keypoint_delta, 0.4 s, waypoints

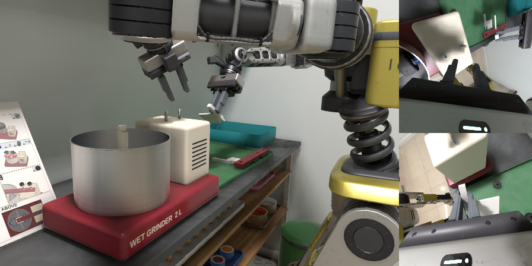R 53 118 972, -35 78 -51, -74 11 67, 13. L -54 54 799, 32 84 44, 80 -48 36, 36. Base. Camera 348, 0 20 98, 100 -3 0

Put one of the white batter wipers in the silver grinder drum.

R487482468490485489504478466 L549506555489462548529484522 B500500500
